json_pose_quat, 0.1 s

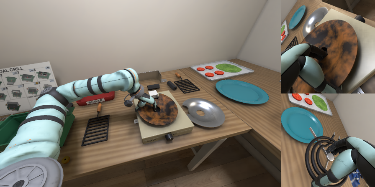R 626 -356 206, -7 2 -100, 95 -30 -7, 59, tips 11 -3 104, 19 69 105, 5 69 105. L 462 177 72, -11 14 -98, -59 79 18, 58, tips 15 -1 92, 19 -75 106, 3 -67 105. Base. Head 26 28. Camera 191 40 439, 67 39 -63, 43 -90 -10
{"right": {"position": [0.626, -0.356, 0.206], "rotation": [0.029, -0.805, -0.593, 0.020], "gripper": 0.059, "thumb": [0.011, -0.003, 0.104], "index": [0.019, 0.069, 0.105], "middle": [0.005, 0.069, 0.105]}, "left": {"position": [0.462, 0.177, 0.072], "rotation": [0.028, 0.314, -0.945, -0.085], "gripper": 0.058, "thumb": [0.015, -0.001, 0.092], "index": [0.019, -0.075, 0.106], "middle": [0.003, -0.067, 0.105]}, "base": [0.000, 0.000, 0.000], "head": [0.458, 0.491]}

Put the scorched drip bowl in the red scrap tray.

{"right": {"position": [0.626, -0.356, 0.207], "rotation": [0.029, -0.805, -0.593, 0.019], "gripper": 0.044, "thumb": [0.011, 0.009, 0.106], "index": [0.019, 0.065, 0.105], "middle": [0.005, 0.062, 0.104]}, "left": {"position": [0.462, 0.179, 0.108], "rotation": [0.028, 0.318, -0.944, -0.088], "gripper": 0.043, "thumb": [0.013, -0.009, 0.091], "index": [0.020, -0.050, 0.105], "middle": [0.003, -0.045, 0.098]}}
